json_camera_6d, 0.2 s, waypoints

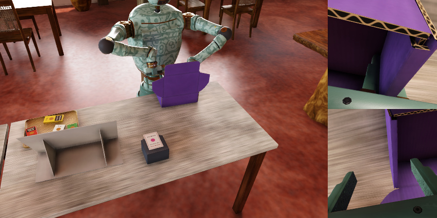R -59 -157 1614, 12 94 33, 94 -21 28, 85. L 208 -107 1705, 8 94 32, 97 -16 21, 9. Base. Camera 1020, 1 -77 -63
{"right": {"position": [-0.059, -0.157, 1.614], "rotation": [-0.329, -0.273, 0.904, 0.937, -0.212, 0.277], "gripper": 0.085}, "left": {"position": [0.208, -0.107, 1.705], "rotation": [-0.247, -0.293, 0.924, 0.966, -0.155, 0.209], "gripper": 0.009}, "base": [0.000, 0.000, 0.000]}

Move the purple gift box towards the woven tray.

{"right": {"position": [-0.120, -0.149, 1.599], "rotation": [-0.545, -0.263, 0.797, 0.828, -0.318, 0.461], "gripper": 0.085}, "left": {"position": [0.207, -0.110, 1.703], "rotation": [-0.248, -0.292, 0.923, 0.965, -0.153, 0.211], "gripper": 0.000}, "base": [0.000, 0.000, 0.000]}
